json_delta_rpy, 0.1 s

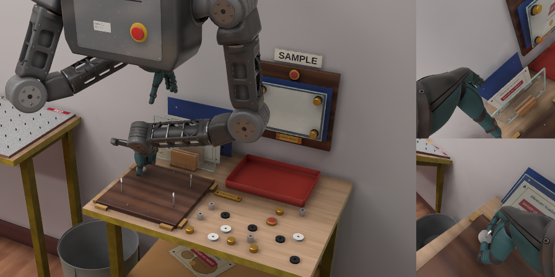R 151 96 30, -1 9 -100, 97 25 1, 14, tips 17 27 106, 17 66 108, 6 45 63, -10 43 56. L 278 82 259, 0 1 -100, -98 18 1, 96, tips 15 12 123, 21 -106 124, 4 -106 125, -13 -107 122. Base. Camera -1231 -764 1025, 80 36 -47, 42 -91 1

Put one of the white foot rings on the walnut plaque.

{"right": {"position": {"x": 0.4, "y": -0.1, "z": -3.8}, "rotation": {"roll": 0.3, "pitch": 0.1, "yaw": 0.0}, "grip": 0.00}}
